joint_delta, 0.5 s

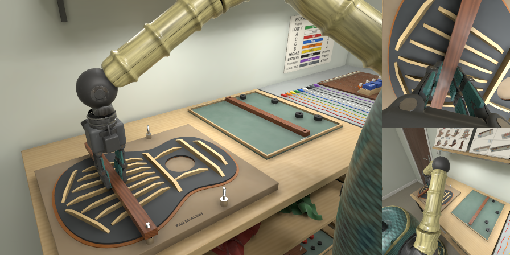R joints 128 -11 54 87 -42 -58 80, 647 297 71, 0 0 -100, -17 -99 0, 28. Torso joints 492. Base. Camera 63 554 501, 66 -60 -45, -68 -73 -2

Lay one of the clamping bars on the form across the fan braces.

R492501500501491503505472 T501 B500500500
